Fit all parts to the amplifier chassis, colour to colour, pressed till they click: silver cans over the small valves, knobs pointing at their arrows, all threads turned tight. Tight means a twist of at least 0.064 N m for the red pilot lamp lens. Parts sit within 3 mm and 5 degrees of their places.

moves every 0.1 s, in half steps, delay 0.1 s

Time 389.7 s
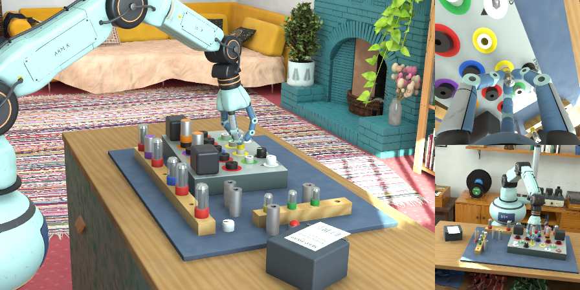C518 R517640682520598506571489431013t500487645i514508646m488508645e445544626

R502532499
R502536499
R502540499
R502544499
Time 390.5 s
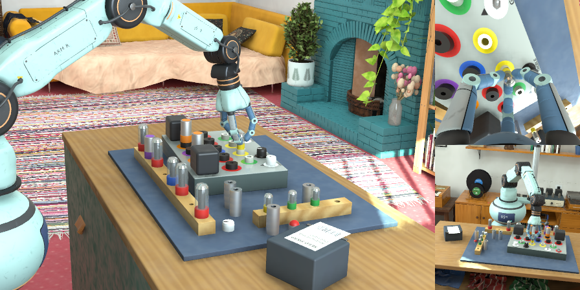C518 R517640683520598506571489431013t500487644i514508645m488508645e444544626

hold
hold
hold
R502504499498500501500
R502500499
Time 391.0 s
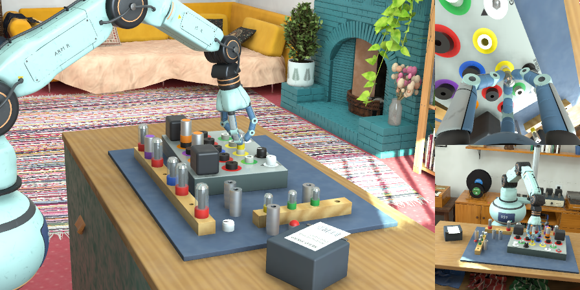C518 R517640683520598506571489431013t500487644i514508645m488508645e445544626

R502500499
Rm538478463
hold
R502500499
Rt500524485i469482476m531482475
Rt500509496i488493494m512493494
Rt500499500i501500500m499500500
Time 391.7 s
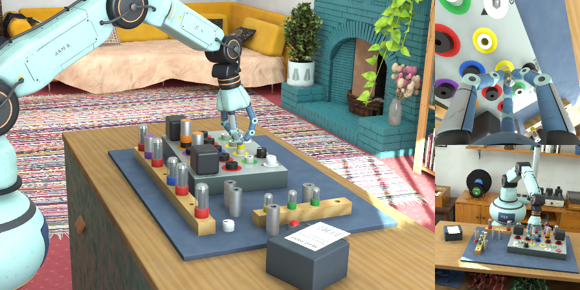C518 R517640682520598505571489431014t500486645i514508645m488508645e445544626

Rt500497500i502502500m498502500
Rt500496499i504503499m497503499
Rt500491500i507505500m492505500
Rt500489501m492504501
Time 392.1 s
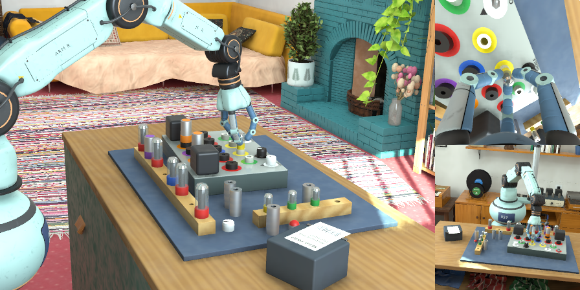C518 R517640682520598505571489431020t500482645i517510646m485509646e445544625

Rt500494501
Rt500498501
hold
R500496500
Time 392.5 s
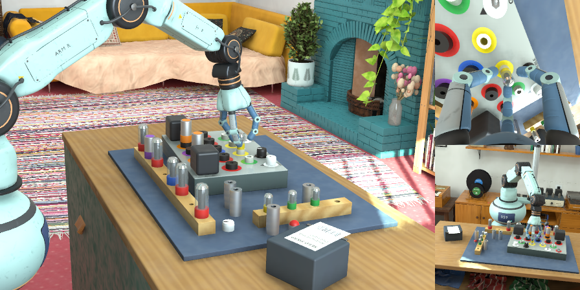C518 R517640682520598505571489431037t500473646i523513646m478513646e445544625

R500480500
R500460497
R504448485500498500500
R511448464500494503500
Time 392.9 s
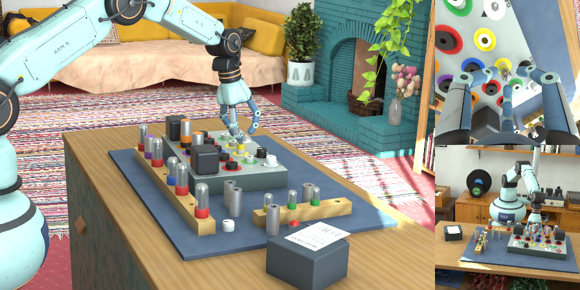C518 R517634682520598505572489431037t500473646i523514646m477513646e444542625

R520464437499488506500
R528480414498484507500
R532494406498482507500
R533504403496482508500
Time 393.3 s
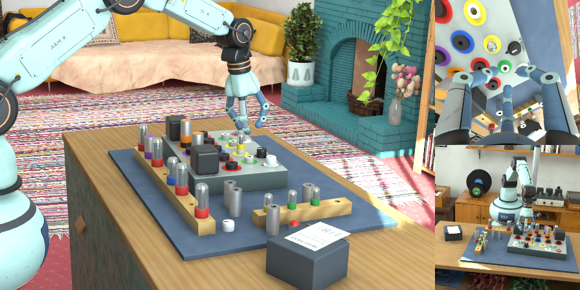C518 R522627667516599506578491438037t500473646i523514646m477513646e445535617

R531512402496480508500
R531514404496480508500
R533514403495480506500
R533514403495480506500
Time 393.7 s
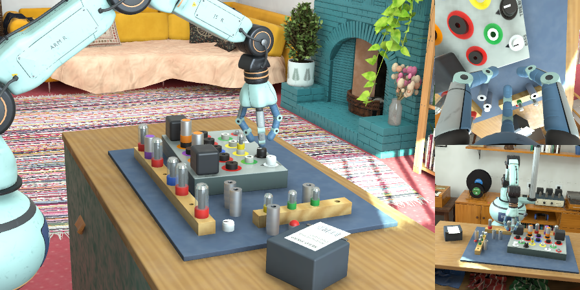C518 R529629645509599506587495451037t500473646i523514646m477513646e450534607

R531514402495480506500
R531514402495480506500
R533514403495482506500
R534516405495482506500
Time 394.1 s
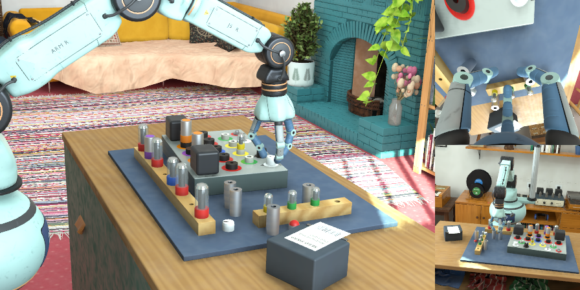C518 R536632624504600504594497465037t500473646i523514646m477513646e455536598

R532516409494484505500
R527516415495486504500
R520516437497492502500
R513514460
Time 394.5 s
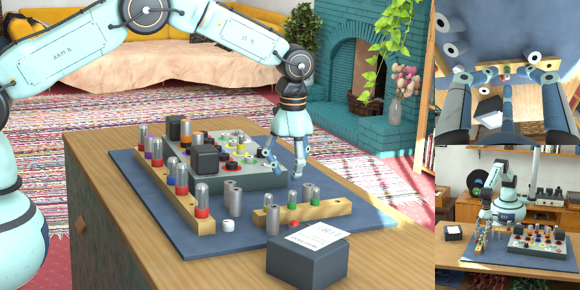C518 R542636604500600501597500476037t500473646i523514646m477513646e461541589

R507512480
R502508493
R500506500
hold
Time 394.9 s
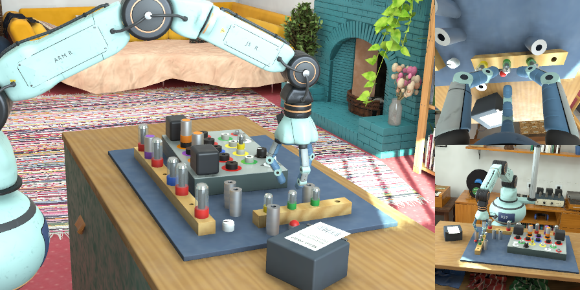C518 R544638600500600500597500476037t500473646i523514646m477513646e463544587

hold
R500500500500498500500
hold
hold
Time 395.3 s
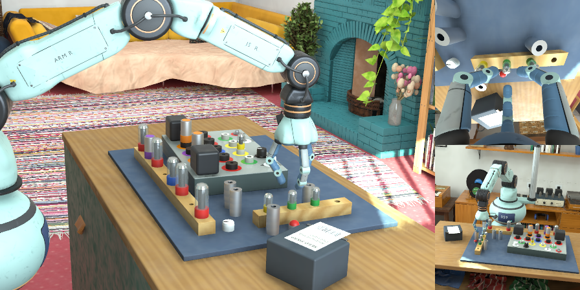C518 R544639601500600500597500477037t500473646i523514646m477513646e463544587

R498508501500502500500
R494516502
R497524502
R500528500
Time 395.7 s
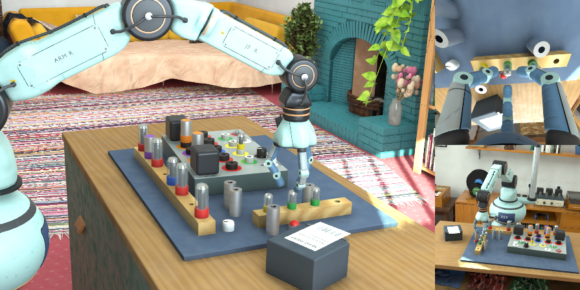C518 R543641601500600500597500476037t500473646i523514646m477513646e463544587

R500530500
R500526500
R500518500
R500510500
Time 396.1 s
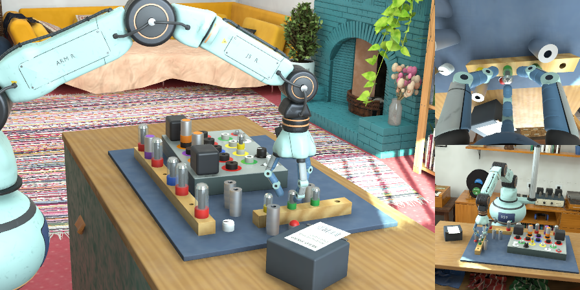C518 R543646601500600500597500476037t500473646i523514646m477513646e465547587

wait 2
R500500500
hold
Rt500505500i497498500m504497500
hold
Rt500505500i497498500
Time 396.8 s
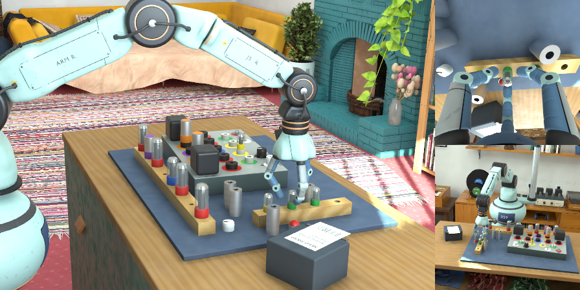C518 R543648601500600500597500476035t500474647i523513646m478513646e465547587

Rt500505500i497498500m504498500
Rt500505500i497498500m504498500
Rt500505500i497498500m504498500
Rt500505500i496498500m504498500
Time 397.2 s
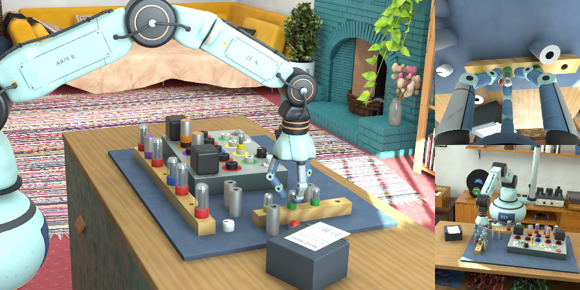C518 R543648601500600500597500476024t500481647i519511646m483510647e465547587

Rt500505500m504498500
Rt500499500i496498500m500499500
Rt500501499i500499500m502498499
Rt500513493i486492492m516490490
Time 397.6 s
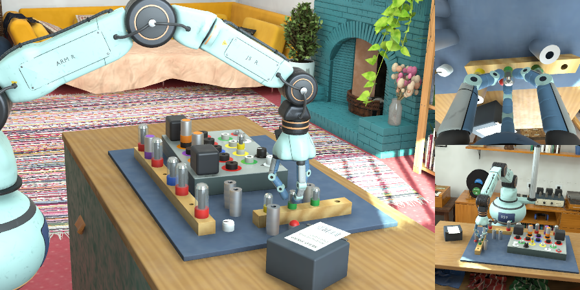C518 R543648601500600500597500476018t500485647i516509647m485509647e465547587

Rt500523487i476486483m527485481
R500498500t500523487i474485482m527484481
R500484503
R496468511t500521488
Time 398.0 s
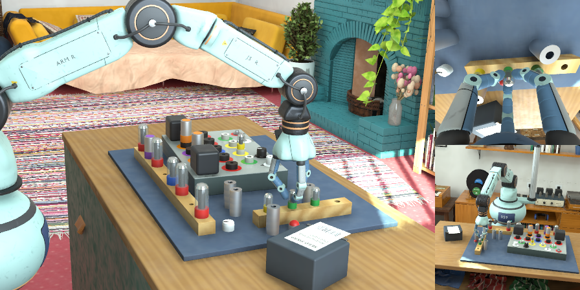C518 R543648601500600500597500476014t500487646i514508646m487508646e465547587

R488468537
R479474566
R473480585
R471482594
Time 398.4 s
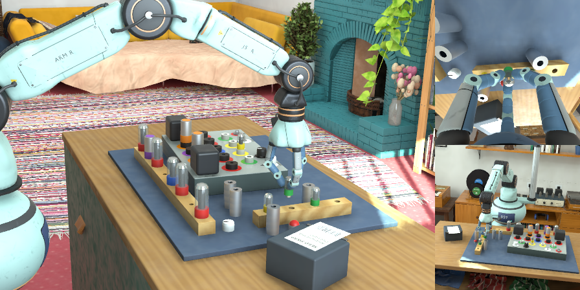C518 R540641609500600500597500476014t500487646i514508646m487508646e462543591

R469482596
R469482598
R469484596
R469486596
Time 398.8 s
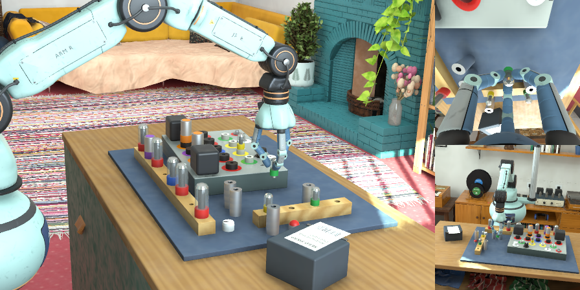C518 R535638627500600500597500476014t500487646i514508646m487508646e458541601

R470486597
R470486597
R471488594
R473492585
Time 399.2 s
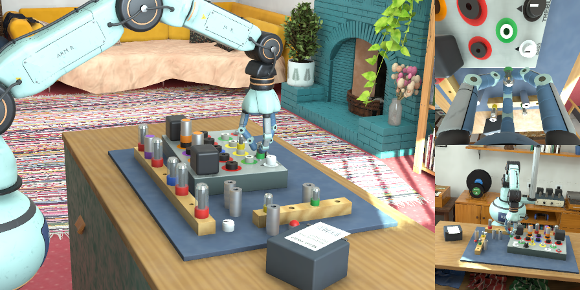C518 R527634651500600500597500476014t500487646i514508646m487508646e454543611

R480500563
R489506538
R496512518
R499512506
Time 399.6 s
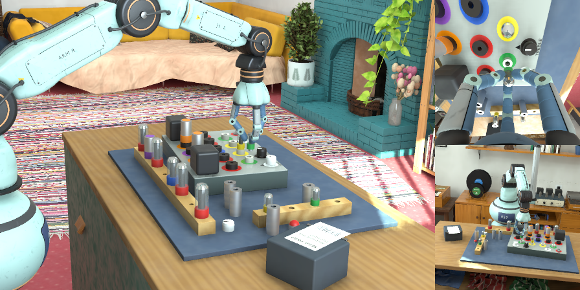C518 R522634665500600499597500476014t500487646i514508646m487508646e452548618

R500506500
hold
hold
hold
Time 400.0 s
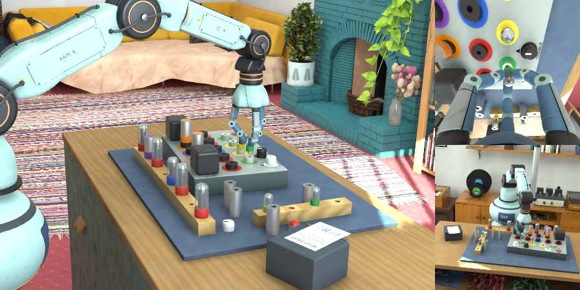C518 R522635666500600500597500476014t500487646i514508646m487508646e453548619

hold
R499502498
hold
R499504498500500497500
R499506498
R497506500
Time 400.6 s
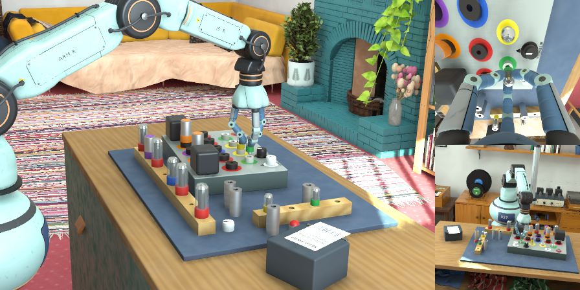C518 R522636666501600500597499476014t500487646i514508646m487508646e452548619

R499510498
R500510500
R500510500
R500510500
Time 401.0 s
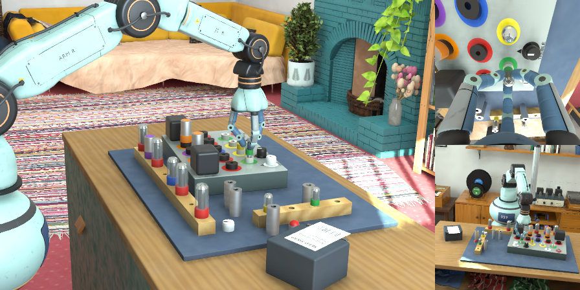C518 R522638665501600500597499476014t500487646i514508646m487508646e452548619

R500510500
R500510500
R500512500t500522487i473484479m527484480
R500516500t500524485i470482476m530482476
